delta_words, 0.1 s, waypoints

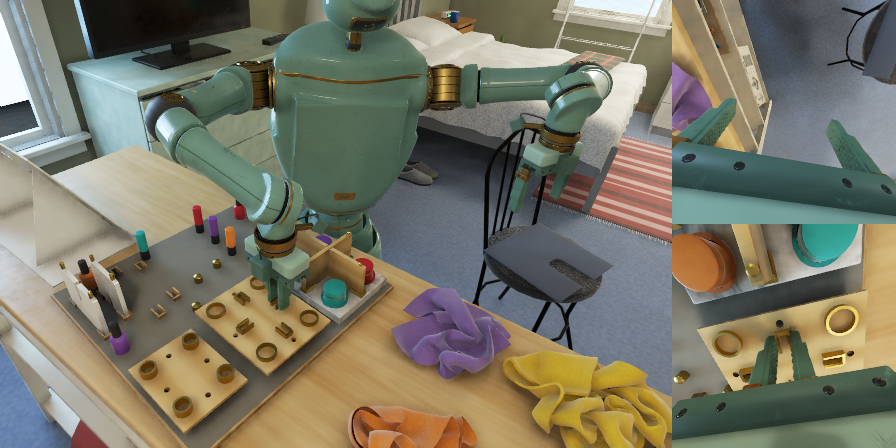R -77 577 569, 0 100 0, 76 0 -65, 17. L 430 461 760, 0 100 0, 88 0 48, 110. Camera 634, 3 58 81, 100 -5 0

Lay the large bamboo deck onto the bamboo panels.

R right 2 up 21 away 1 tipaway 0 close 17 L up 1 away 1 tipaway 0
